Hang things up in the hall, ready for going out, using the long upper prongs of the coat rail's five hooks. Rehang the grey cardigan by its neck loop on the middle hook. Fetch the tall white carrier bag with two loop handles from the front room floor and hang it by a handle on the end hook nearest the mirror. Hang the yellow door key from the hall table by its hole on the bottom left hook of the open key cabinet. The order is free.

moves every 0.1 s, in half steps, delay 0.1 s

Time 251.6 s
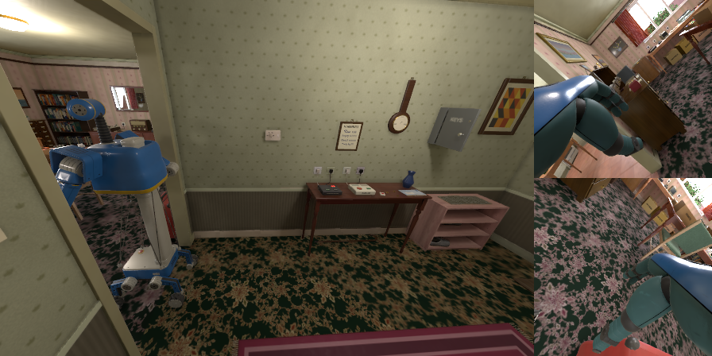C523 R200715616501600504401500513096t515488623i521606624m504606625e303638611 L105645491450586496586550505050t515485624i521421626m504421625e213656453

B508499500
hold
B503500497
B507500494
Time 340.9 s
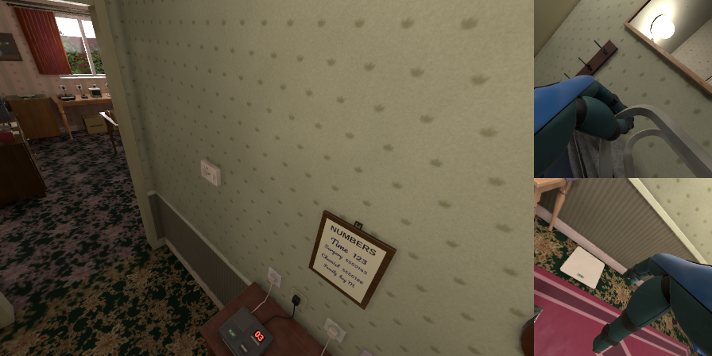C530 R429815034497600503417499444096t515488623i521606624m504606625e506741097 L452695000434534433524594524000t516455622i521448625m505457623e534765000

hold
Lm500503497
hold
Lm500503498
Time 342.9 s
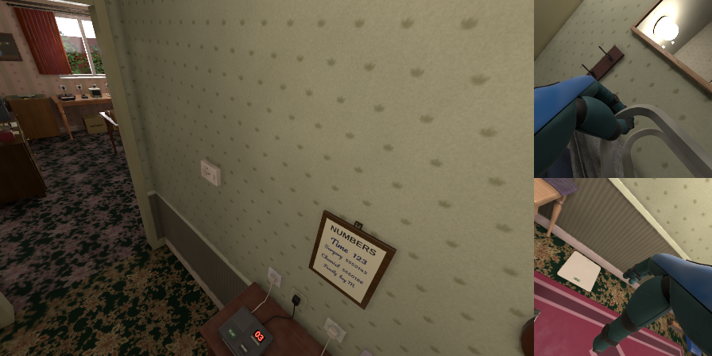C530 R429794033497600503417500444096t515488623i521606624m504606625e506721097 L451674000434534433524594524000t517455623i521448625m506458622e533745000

R497464499e511442508 L497462499e508460507
R497462499e511440508 L500460500e507460505
R500458500e514438509 L500456500e506458503
R500456500e514436509 L500454500e505458502
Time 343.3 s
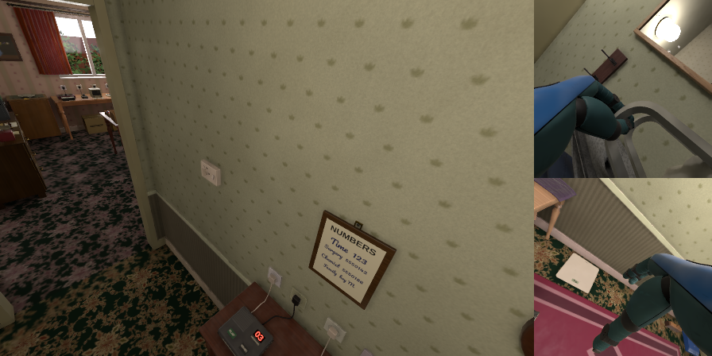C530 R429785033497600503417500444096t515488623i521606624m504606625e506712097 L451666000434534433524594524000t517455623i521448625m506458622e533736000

R500460500e514438509 L499458498e506458503
R499460498e513440507 L499458498e506458503
R499460498e514440509 L497458499e506460503
R497460499e514440509 L497458499e506460503
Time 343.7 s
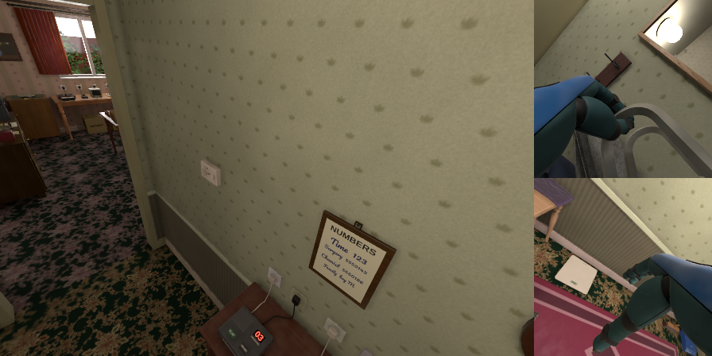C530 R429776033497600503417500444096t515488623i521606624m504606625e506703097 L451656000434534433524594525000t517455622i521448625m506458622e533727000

R497462499e514440509 L497460499e507460505
R497462499e514440509 L499460498m499503498e507460505
R499460498e514438509 L497458499e506460503
R500460500e514438509 L497458499e507460505
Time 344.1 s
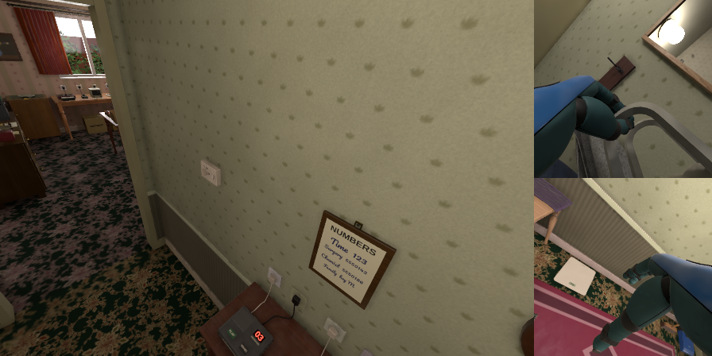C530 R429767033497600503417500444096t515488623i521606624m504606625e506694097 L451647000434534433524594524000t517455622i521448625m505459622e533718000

R500460500e514438509 L499458498m501501499e507460505
R500466500e514440509 L500464500e511462508
R499474498e513444507 L500472500e516466512
R497482499e513454507 L497480499e513476511
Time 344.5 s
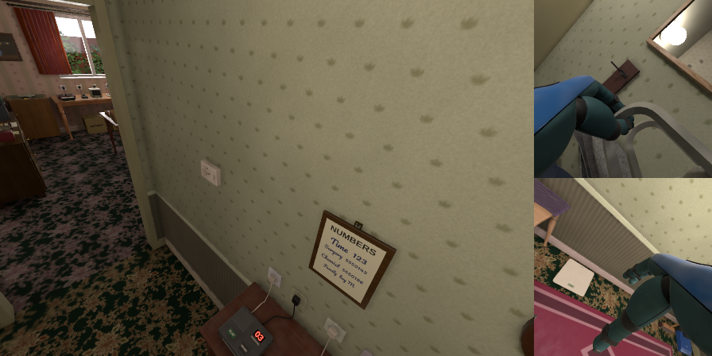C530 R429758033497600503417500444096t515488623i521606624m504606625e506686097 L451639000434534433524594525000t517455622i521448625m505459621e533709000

R497492499 Li498517492
L496500497m499503498
hold
Lt505479490i494515493
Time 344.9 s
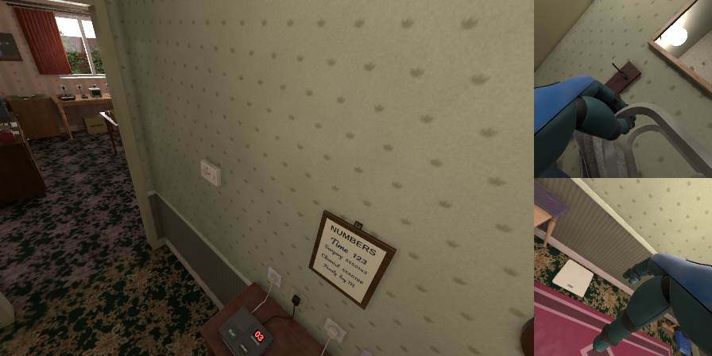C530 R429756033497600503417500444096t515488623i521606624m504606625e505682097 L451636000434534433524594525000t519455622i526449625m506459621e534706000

hold
L500498500i493515493
L500494500i493516492m499502499
L497490499t505480490e513496486
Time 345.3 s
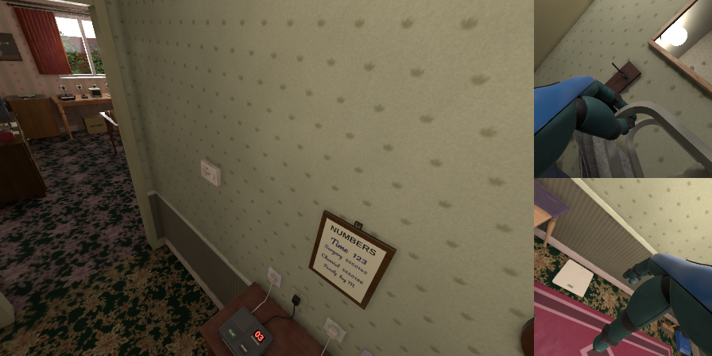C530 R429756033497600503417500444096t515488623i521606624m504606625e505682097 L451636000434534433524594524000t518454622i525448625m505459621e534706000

L495482496i496518491e516490471
L494476494e510488468
L492466493500502500500m501502499
L490458494
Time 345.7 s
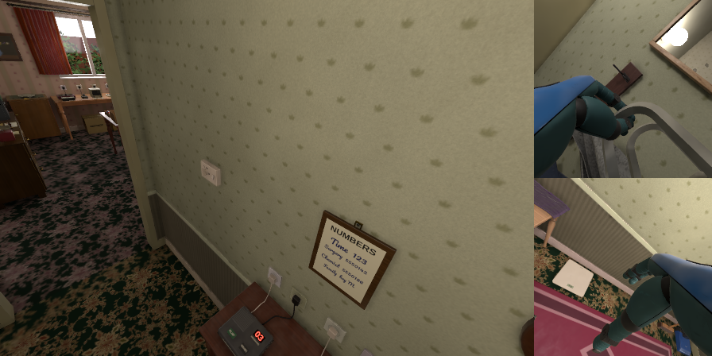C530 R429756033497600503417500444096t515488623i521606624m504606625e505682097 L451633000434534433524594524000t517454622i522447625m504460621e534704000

L489448492500502500500i498519491
L489442492502502499500
L489432492
L488426490500502500500m500501500
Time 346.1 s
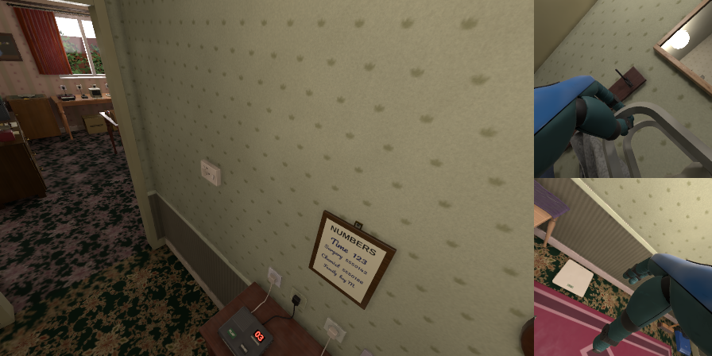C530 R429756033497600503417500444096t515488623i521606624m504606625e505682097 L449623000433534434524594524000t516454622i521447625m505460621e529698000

L488422490500504500500
L487424489t506480491
L485422490500504500500
L485422490
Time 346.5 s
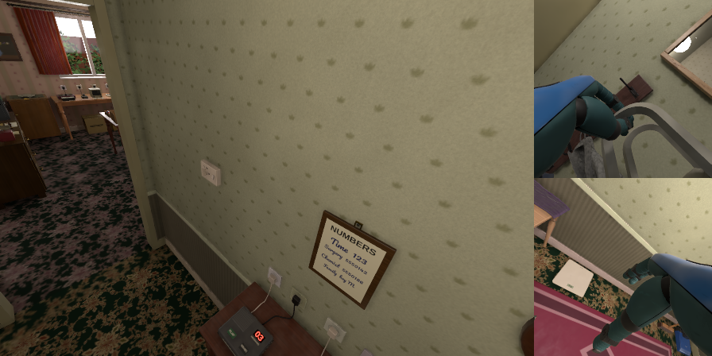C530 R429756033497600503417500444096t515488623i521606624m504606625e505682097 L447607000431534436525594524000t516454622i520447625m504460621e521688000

L485420490500502500500t506480490
L485422490499502498500m501502499
L485422490500504500500
L488422490
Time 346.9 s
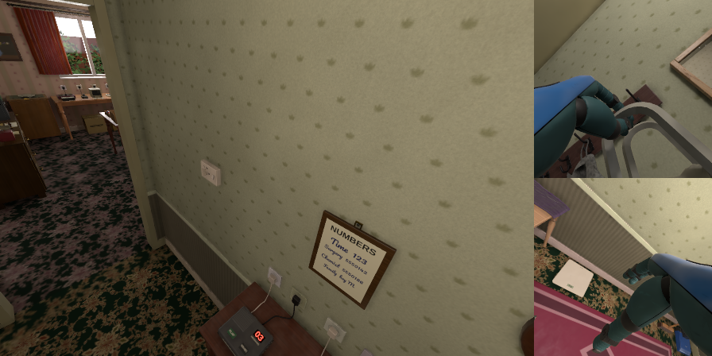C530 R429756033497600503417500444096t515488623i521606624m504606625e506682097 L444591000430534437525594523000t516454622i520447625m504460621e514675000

L488420490500502500500
L488422490499502498500
L485424490500504500500
L484428486
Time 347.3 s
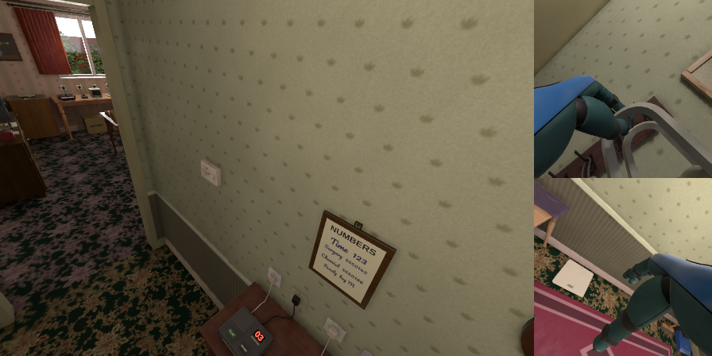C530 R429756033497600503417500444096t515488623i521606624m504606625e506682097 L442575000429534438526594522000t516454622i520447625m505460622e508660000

L483432484500502500500
L480436483
L479444482m500502498
L479450482500502500500
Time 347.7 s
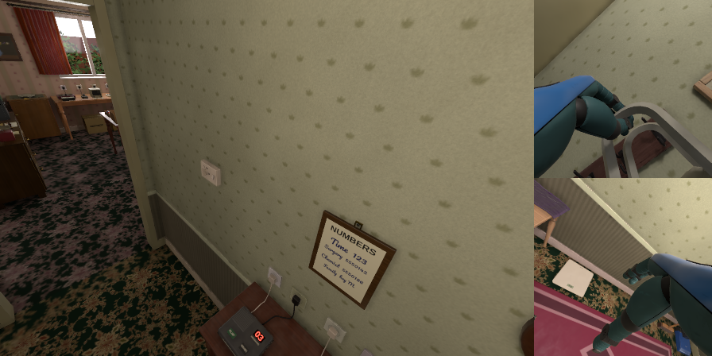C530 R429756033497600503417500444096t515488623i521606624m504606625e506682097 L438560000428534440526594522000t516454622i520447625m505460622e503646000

L482460483
L485466485
L486474487m500502499
L487480489
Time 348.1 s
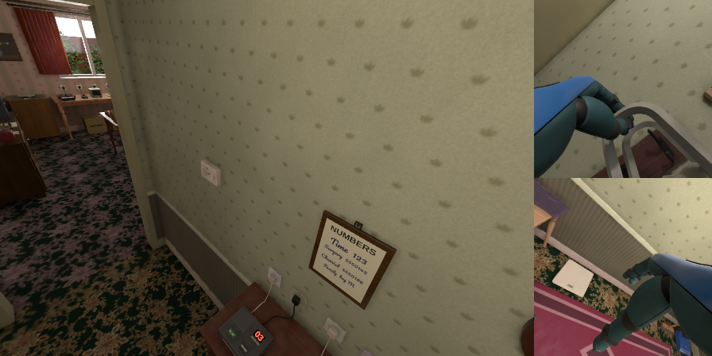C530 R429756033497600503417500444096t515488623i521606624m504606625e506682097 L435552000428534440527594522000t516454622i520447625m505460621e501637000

L488488490t505480491
L490492494
L493496495
Lt505480490
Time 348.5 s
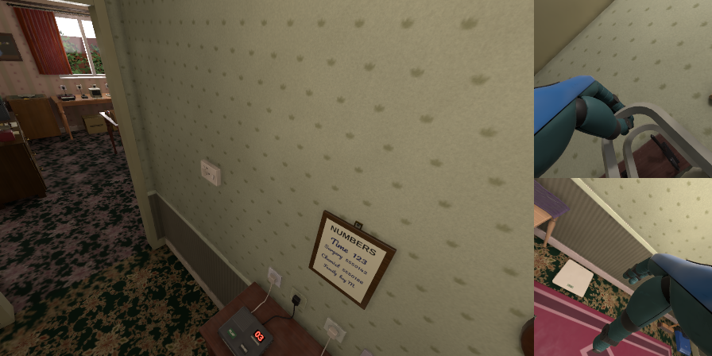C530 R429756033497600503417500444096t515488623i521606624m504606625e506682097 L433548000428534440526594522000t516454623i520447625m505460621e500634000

hold
hold
hold
hold
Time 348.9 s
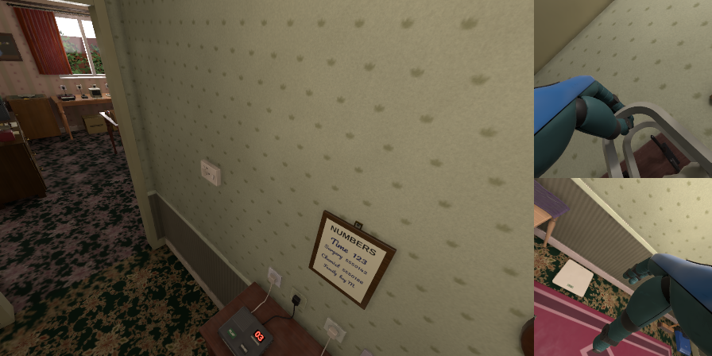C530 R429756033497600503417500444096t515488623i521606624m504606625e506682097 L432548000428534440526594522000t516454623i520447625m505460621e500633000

L497502499
L496504497t504480491
hold
hold
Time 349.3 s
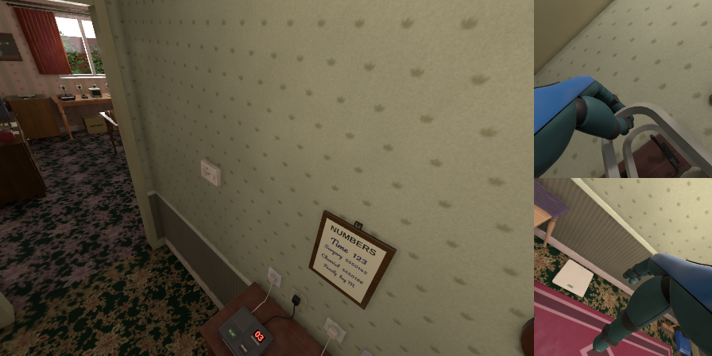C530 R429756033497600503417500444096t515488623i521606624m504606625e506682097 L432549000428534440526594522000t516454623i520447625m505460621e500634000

hold
L494500497
L490498494t504480490
L486496491
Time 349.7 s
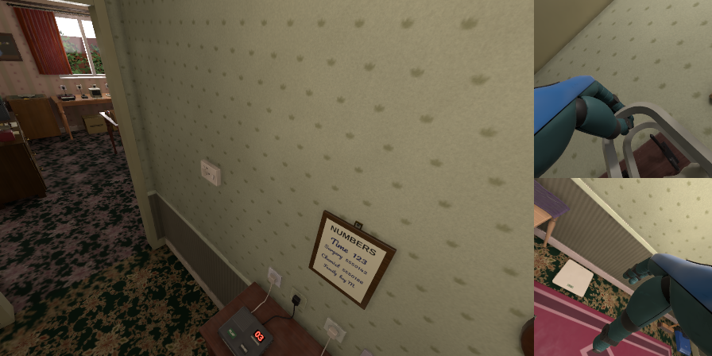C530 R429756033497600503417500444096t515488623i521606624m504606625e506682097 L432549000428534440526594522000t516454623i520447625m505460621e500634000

L483494489
L477494483
L473492478
L471494475
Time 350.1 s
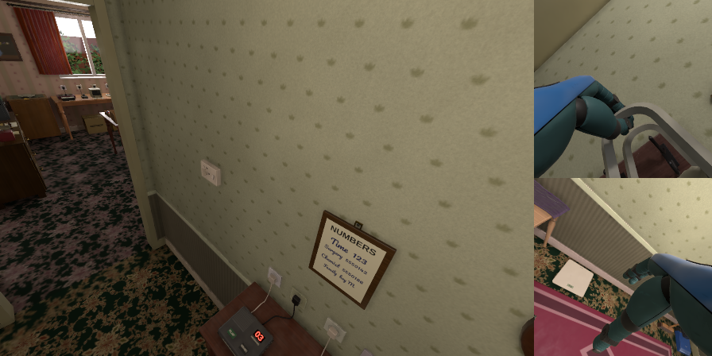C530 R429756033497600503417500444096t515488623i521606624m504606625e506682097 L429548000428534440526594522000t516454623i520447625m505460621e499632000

L469494476
L471496475
L471498475t503481491
L473502476
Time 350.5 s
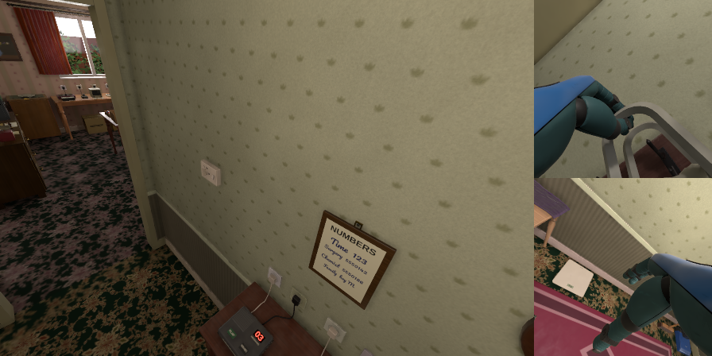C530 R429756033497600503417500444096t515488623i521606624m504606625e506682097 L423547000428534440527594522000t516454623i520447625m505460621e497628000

L476508476
L480514479
L482516483
L485520485
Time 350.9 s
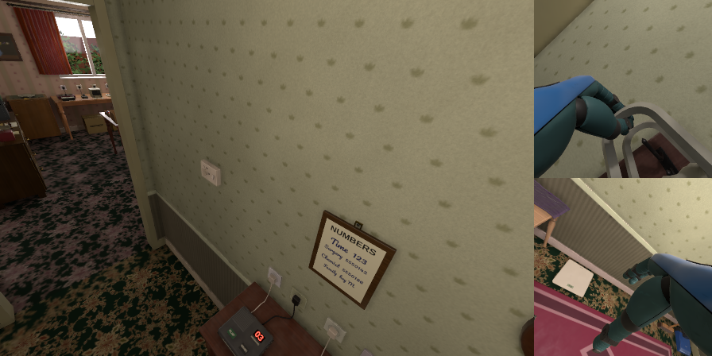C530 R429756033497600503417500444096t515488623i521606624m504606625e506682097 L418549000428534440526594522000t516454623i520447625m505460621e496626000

L486522487
L488524490
L491526491
L494526494
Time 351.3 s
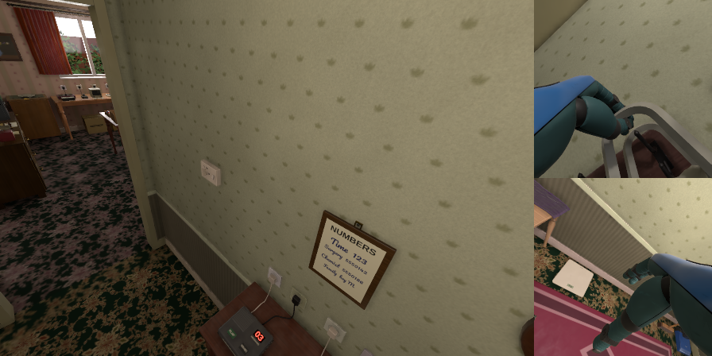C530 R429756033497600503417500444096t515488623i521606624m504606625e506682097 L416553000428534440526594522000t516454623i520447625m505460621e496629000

L495524496
L496524497
L496522497
L499522498
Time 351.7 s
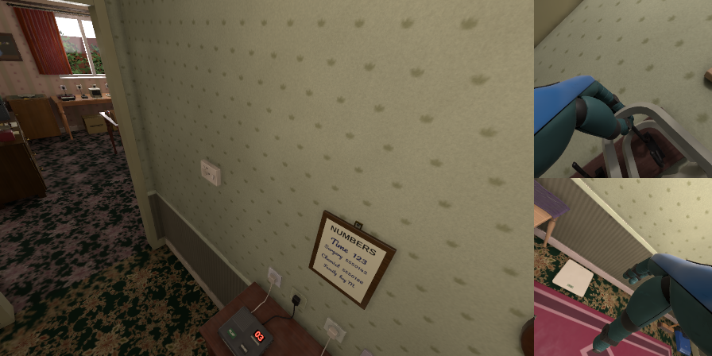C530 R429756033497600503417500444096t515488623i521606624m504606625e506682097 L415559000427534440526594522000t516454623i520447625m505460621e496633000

L497522499
L497518499
L499512498
L499510498t502481491
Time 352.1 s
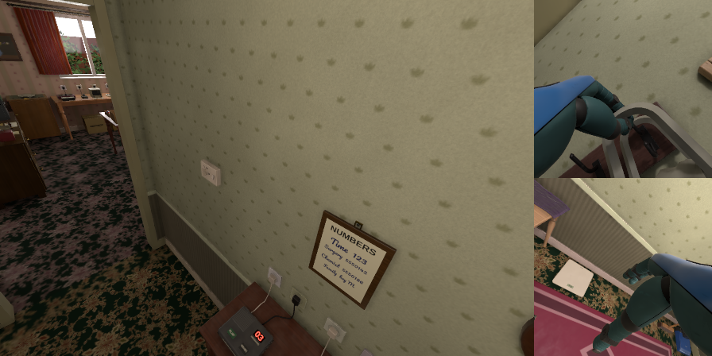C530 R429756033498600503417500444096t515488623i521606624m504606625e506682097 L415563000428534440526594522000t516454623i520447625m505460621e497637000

hold
L498504501
hold
hold
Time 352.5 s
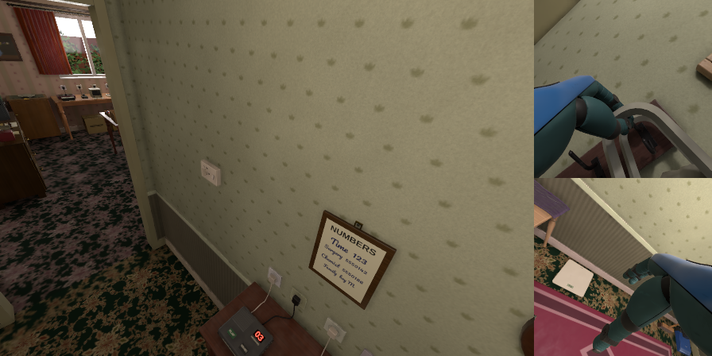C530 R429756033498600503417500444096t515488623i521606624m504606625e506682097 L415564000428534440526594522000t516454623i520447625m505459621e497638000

hold
L500500500
hold
hold
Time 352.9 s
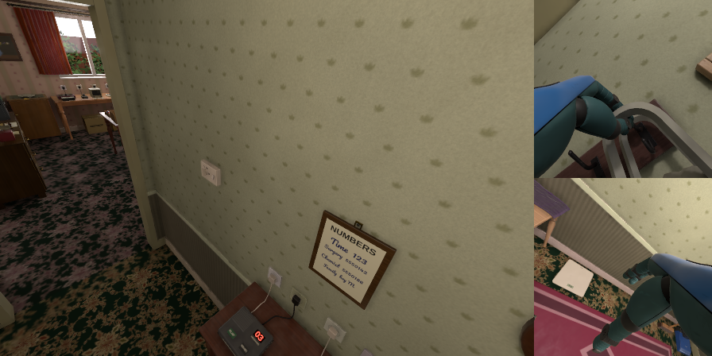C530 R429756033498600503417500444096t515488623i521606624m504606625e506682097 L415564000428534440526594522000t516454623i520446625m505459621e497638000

hold
Lt501488495i500512495m500502499
Lt500498499i500502499m500501500
Lt500502500i499498500m500498500
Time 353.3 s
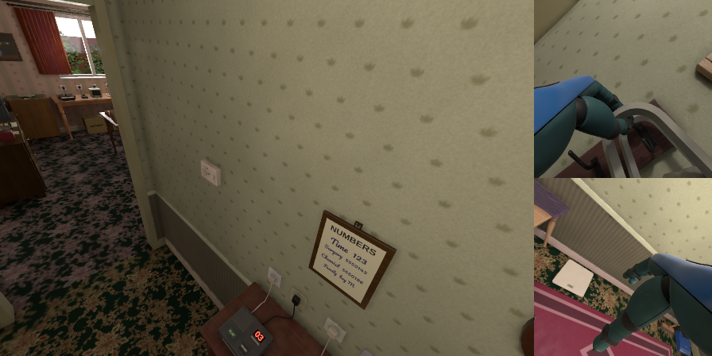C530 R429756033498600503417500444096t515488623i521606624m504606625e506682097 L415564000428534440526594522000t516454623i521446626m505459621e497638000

Lt499504500i499496500m500496500
Lt499509500i500492500m500487502
Lt498526501i500484500m500472503
Lt498539501i500479500m500460503
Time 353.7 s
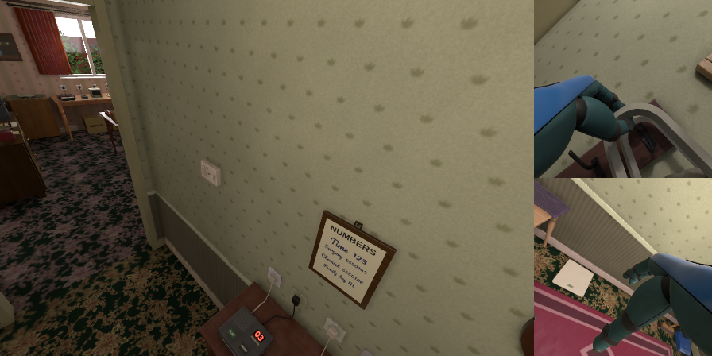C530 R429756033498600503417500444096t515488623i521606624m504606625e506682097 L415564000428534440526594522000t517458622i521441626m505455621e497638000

Lt499529501i500480500m499474502
Lt499513500i500487499m499483500
Lt500501500m499494500
Lt500498500
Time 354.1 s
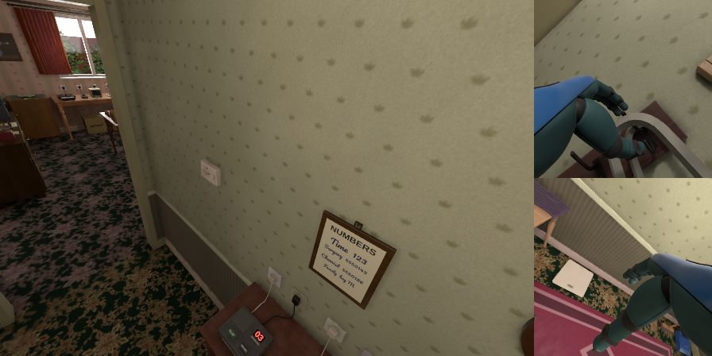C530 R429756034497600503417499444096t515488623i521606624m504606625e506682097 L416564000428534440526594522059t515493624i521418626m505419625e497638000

hold
hold
hold
hold
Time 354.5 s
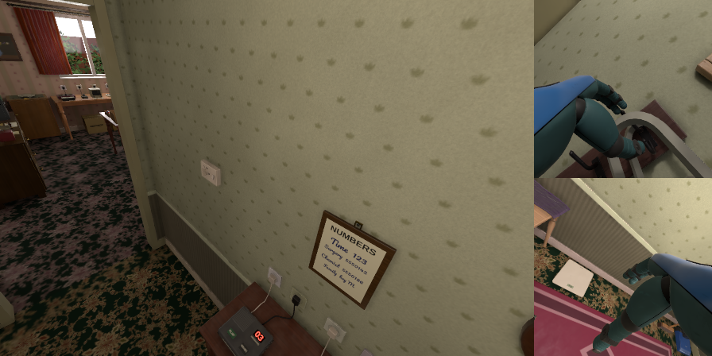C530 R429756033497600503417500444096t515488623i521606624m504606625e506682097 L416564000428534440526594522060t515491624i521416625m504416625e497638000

L495504496
hold
hold
hold
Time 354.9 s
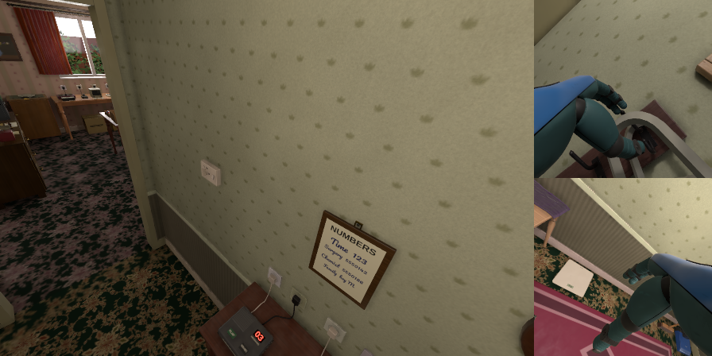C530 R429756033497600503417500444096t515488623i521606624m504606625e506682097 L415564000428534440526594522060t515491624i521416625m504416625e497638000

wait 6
L499502498
L503500501
L507498505
L512496510
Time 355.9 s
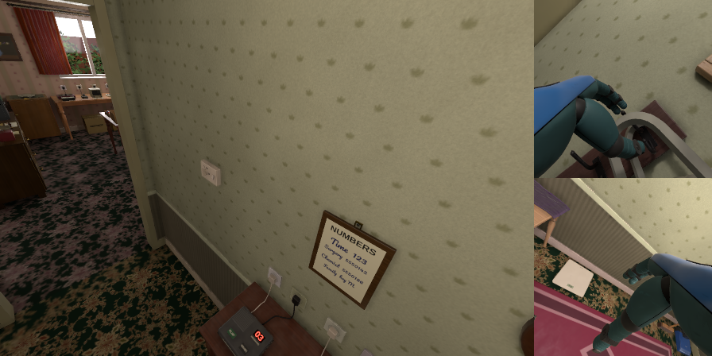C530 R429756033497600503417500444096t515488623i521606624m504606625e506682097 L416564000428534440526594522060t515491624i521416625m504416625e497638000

L517494511
L521490514
L520490517
L519492515
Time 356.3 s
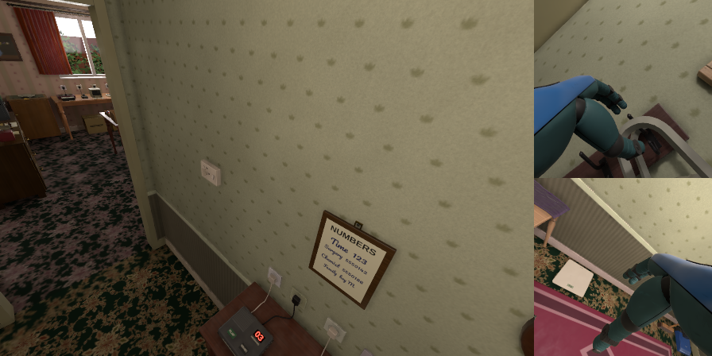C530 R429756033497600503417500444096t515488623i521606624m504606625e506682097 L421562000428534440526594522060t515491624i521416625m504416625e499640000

L518492513
L515494510
L511496508
L504498503
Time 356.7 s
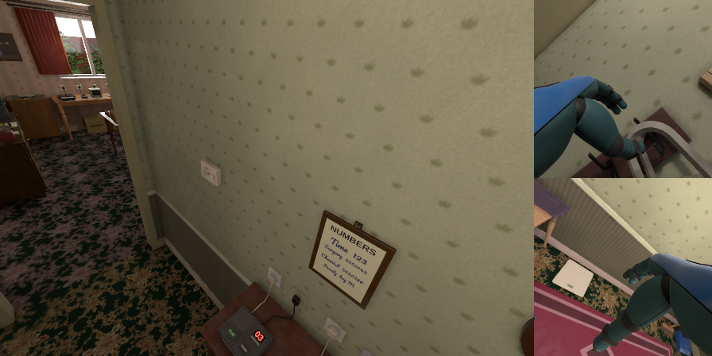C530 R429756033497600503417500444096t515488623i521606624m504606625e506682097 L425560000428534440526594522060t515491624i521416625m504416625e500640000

hold
L496502497
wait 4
L496504493
hold
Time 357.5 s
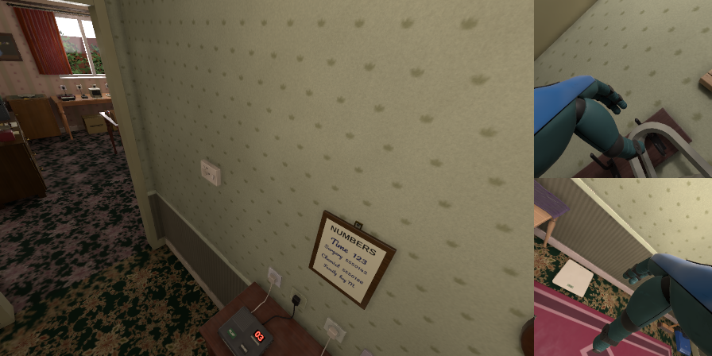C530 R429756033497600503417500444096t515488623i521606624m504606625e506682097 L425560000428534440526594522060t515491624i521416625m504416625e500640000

hold
L495502496
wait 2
L503502501
L511502508
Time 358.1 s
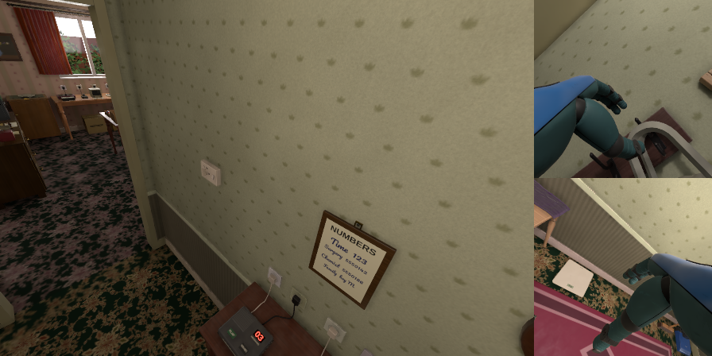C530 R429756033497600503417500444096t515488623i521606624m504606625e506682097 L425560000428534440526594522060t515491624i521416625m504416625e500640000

L523502517
L535502527
L547502538
L556502545
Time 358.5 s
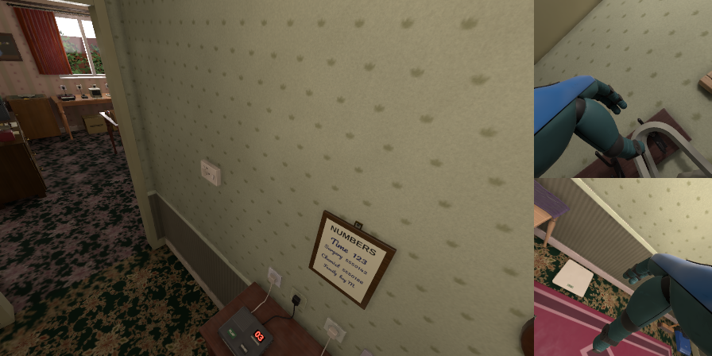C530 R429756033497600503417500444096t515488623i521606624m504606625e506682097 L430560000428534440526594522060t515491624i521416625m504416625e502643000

L562500549
L563502550
L556502545
L545502537
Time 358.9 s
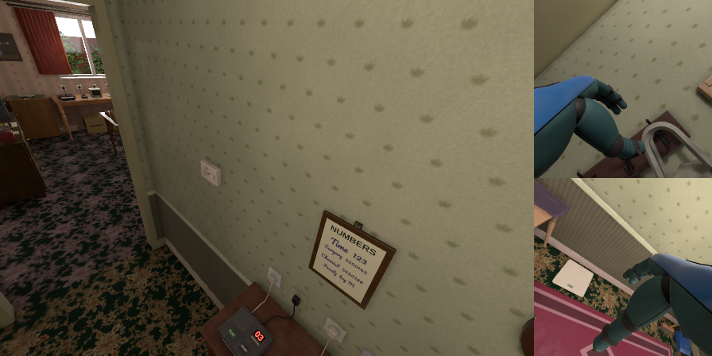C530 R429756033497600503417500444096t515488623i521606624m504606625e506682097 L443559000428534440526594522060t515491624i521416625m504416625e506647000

L532500526
L520502517
L508502507
hold
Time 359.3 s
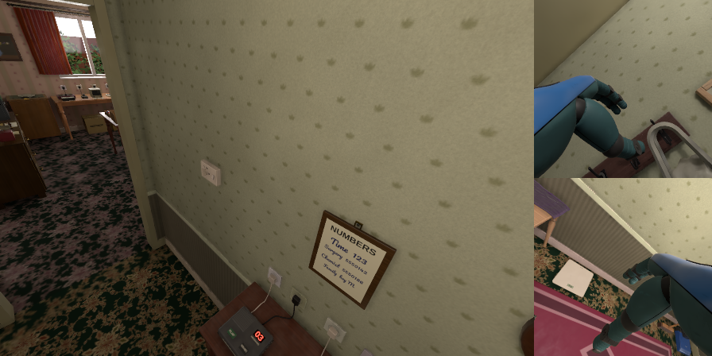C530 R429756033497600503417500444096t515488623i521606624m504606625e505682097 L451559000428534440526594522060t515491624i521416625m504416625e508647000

hold
hold
hold
hold
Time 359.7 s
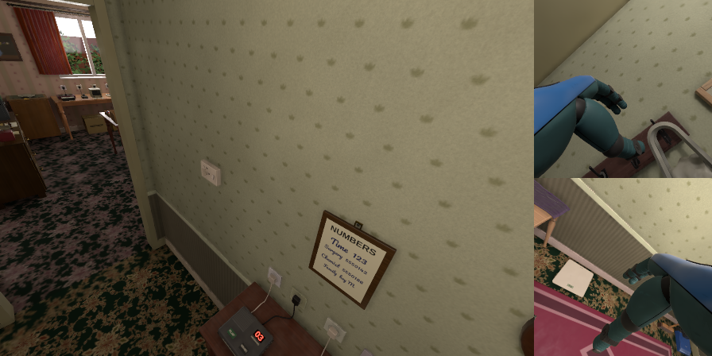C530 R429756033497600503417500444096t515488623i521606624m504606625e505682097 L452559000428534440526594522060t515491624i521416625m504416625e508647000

hold
hold
hold
hold
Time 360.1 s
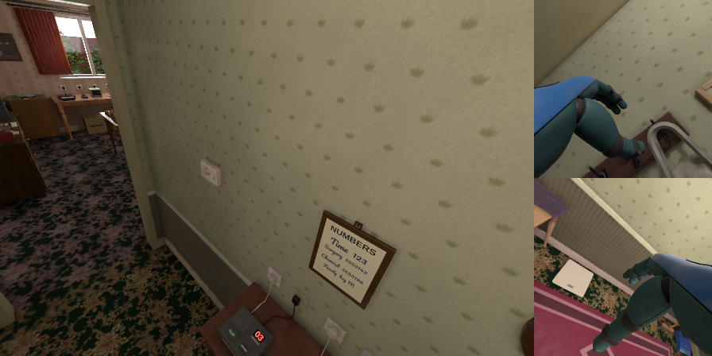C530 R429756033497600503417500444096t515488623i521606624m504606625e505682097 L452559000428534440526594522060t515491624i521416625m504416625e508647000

done
